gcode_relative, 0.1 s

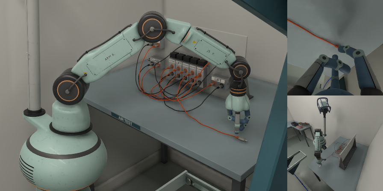R 418 -438 47, 1 -4 -100, 10 -99 4, 26, tips 0 28 103, 16 9 147, -15 8 146. Base. Camera -644 -1115 778, 59 68 -43, 74 -67 -4

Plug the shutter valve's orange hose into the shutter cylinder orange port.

G91 G1 X1.7 Y-0.5 Z-7.8 A0.0 B0.0 C0.0 S25.6
